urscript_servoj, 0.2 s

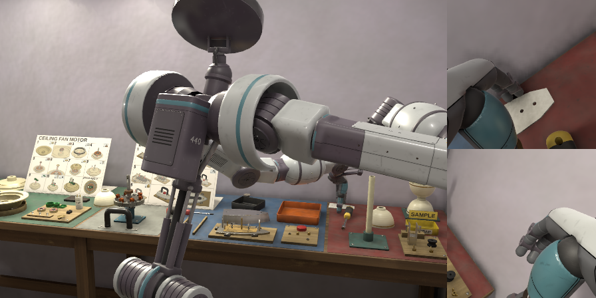R joints 49 81 -26 138 34 -88 82, 585 -427 334, 28 -12 -95, 81 -51 30, 61, tips 21 17 153, 34 99 154, 9 99 154. L joints 74 2 -40 46 2 -69 55, 974 54 20, 0 1 -100, -91 -41 0, 114, tips 21 8 153, 34 -125 155, 9 -128 154. Torso joints 504. Base. Camera -885 -871 677, 74 64 -20, 66 -75 0
servoj([0.8529, 1.4193, -0.4594, 2.4091, 0.5887, -1.5286, 1.4307]) # right
rq_move(124) # right
set_thumb([0.021, 0.017, 0.153]) # right
set_index([0.034, 0.099, 0.154]) # right
set_middle([0.009, 0.099, 0.154]) # right
servoj([1.2920, 0.0287, -0.6973, 0.8009, 0.0398, -1.2120, 0.9633]) # left
rq_move(11) # left
set_thumb([0.021, 0.008, 0.153]) # left
set_index([0.034, -0.125, 0.155]) # left
set_middle([0.009, -0.128, 0.154]) # left
set_torso([0.504])
set_base([0.000, 0.000, 0.0000])

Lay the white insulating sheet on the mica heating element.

set_middle([0.009, 0.098, 0.154]) # right
servoj([1.2925, 0.0280, -0.6967, 0.7984, 0.0412, -1.2119, 0.9628]) # left
rq_move(50) # left
set_thumb([0.021, -0.003, 0.153]) # left
set_index([0.034, -0.115, 0.154]) # left
set_middle([0.009, -0.117, 0.154]) # left
set_base([0.000, 0.000, 0.0002])
